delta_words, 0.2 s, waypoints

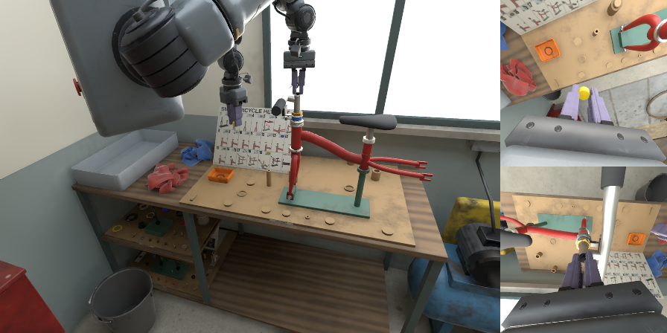R 144 241 900, 0 100 1, -100 0 9, 11. L -73 350 931, 0 100 0, 66 0 -75, 21. Base. Camera 698, -3 50 86, 100 6 0

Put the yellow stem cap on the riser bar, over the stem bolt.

R right 0 cw 2 open 8 L right 1 tipaway 0 close 20 B500500500
